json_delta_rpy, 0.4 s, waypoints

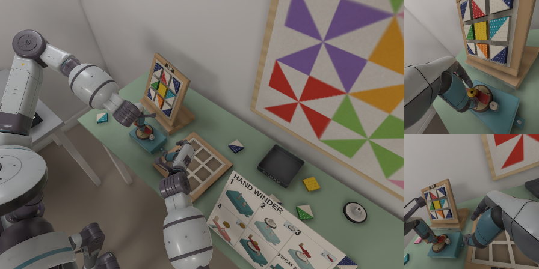R 657 -11 177, -5 82 -57, 100 6 0, 27, tips 22 25 153, 22 91 155, 9 55 93. L 631 237 106, 0 0 -100, -42 -91 0, 18, tips 22 -32 153, 23 -84 155, 9 -55 79. Base. Camera 423 -568 1099, 33 48 -81, 80 -60 -2

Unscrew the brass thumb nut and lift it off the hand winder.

{"right": {"position": {"x": -0.5, "y": 1.2, "z": 1.2}, "rotation": {"roll": 0.0, "pitch": 0.0, "yaw": -0.1}, "thumb": {"thumb_x": 0.0, "thumb_y": -0.9, "thumb_z": -0.1}, "index": {"index_x": -0.1, "index_y": 0.9, "index_z": 0.3}, "middle": {"middle_x": -0.1, "middle_y": 0.1, "middle_z": -1.6}}, "left": {"position": {"x": -1.6, "y": 1.2, "z": 2.0}, "rotation": {"roll": 0.2, "pitch": -0.3, "yaw": -49.7}, "grip": 0.16, "thumb": {"thumb_x": 0.2, "thumb_y": 1.1, "thumb_z": 0.0}, "index": {"index_x": -1.1, "index_y": -1.2, "index_z": 0.0}, "middle": {"middle_x": 0.0, "middle_y": 1.0, "middle_z": 7.0}}, "base": {"forward": 0.0, "left": 0.3, "turn_left": 0.0}}
